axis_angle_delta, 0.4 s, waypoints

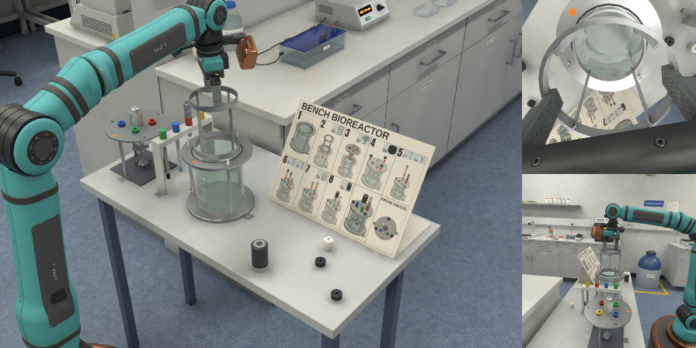R 612 227 339, 0 -1 -100, 26 96 -1, 104. Camera -20 -1125 1072, 41 73 -55, 86 -51 -3

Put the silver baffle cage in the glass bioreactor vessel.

position: 0.0 0.0 -1.1; gripper: 11.0
